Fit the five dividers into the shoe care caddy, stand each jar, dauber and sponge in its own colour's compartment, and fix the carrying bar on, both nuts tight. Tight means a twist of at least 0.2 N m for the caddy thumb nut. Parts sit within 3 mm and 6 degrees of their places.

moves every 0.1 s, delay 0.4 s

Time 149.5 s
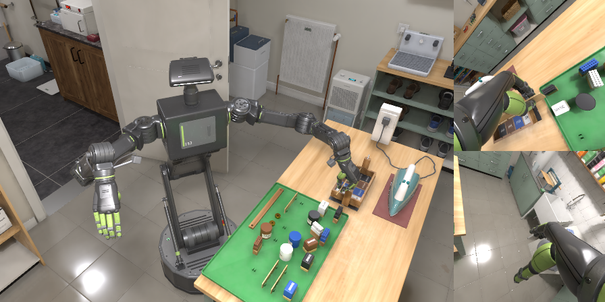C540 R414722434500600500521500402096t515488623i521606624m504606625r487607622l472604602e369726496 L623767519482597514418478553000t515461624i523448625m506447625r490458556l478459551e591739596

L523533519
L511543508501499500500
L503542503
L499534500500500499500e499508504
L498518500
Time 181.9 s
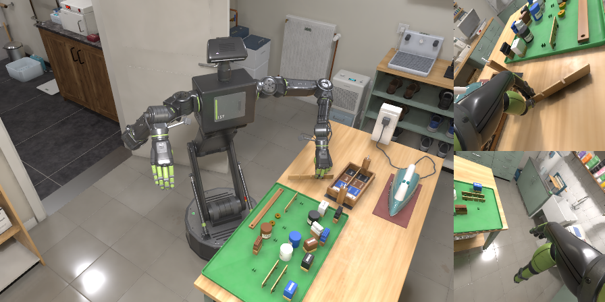C540 R448722487500600500520500402096t515488623i521606624m504606625r487607622l472604602e403726549 L610803574499600500494500600000t515460624i523447625m507447625r490459558l478459553e626736671

Lr499499499
hold
L501492500
L503479500500498500500
L509466498501495500500
L517459496503491500500
L525457494504488501500
L530458493505485502500
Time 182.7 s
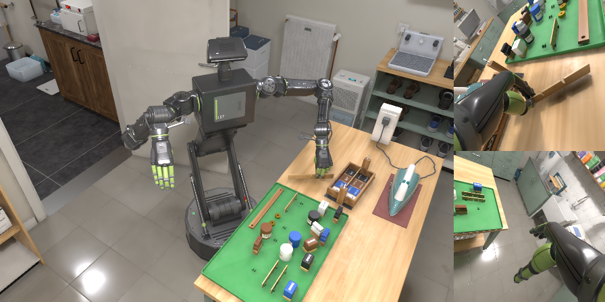C540 R448722487500600500520500402096t515488623i521606624m504606625r487607622l472604602e403726549 L611800574499600500494500600000t515460624i523447625m507447625r490458556l478458551e626736671

L532460492505484502500
L532461492505484501500e503499477
L533461492505484502500
L533461492504484502500
L533465493504483502500
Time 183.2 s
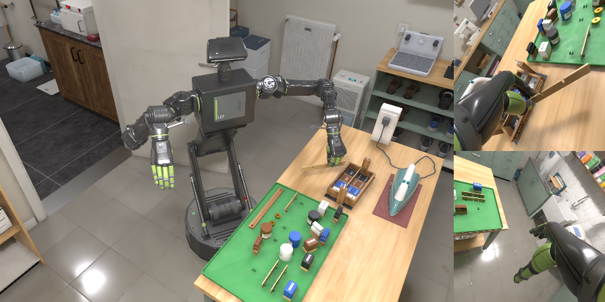C540 R448722487500600500520500402096t515488623i521606624m504606625r487607622l472604602e403726549 L625777570496600507470492595000t515460624i523447625m507447625r490458556l478458551e627734666

L534471492505483503500
L535483492505484503500
L535499492504484503500
L531517493503485502500
L523535495502488501500
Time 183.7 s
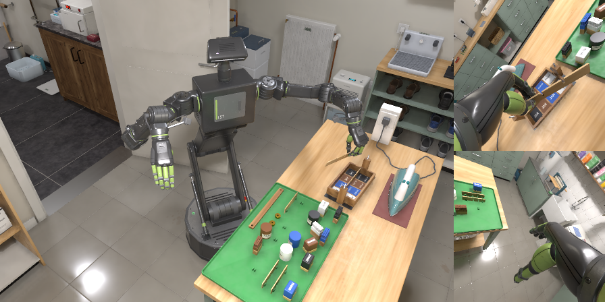C540 R448722487500600500520500402096t515488623i521606624m504606625r487607622l472604602e403726549 L644757565488598514442482579000t515460624i523447625m507447625r490458556l478458551e627732649

L516547497502492501500
L510551498501495500500
L505548499
L502543500500499500500
L501530501e499507500
